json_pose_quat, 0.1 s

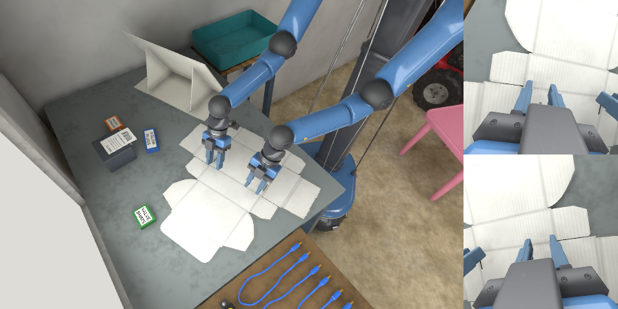R 684 -140 892, 34 21 -92, 22 -97 -14, 36. L 645 26 892, 40 -4 -92, 22 -97 14, 34. Base. Camera 1009 318 1720, -39 -44 -81, -74 67 0
{"right": {"position": [0.684, -0.140, 0.892], "rotation": [0.088, -0.975, -0.096, -0.181], "gripper": 0.036}, "left": {"position": [0.645, 0.026, 0.892], "rotation": [0.047, 0.971, 0.122, 0.198], "gripper": 0.034}, "base": [0.000, 0.000, 0.000]}

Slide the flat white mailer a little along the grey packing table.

{"right": {"position": [0.684, -0.140, 0.877]}, "left": {"position": [0.646, 0.026, 0.878]}}
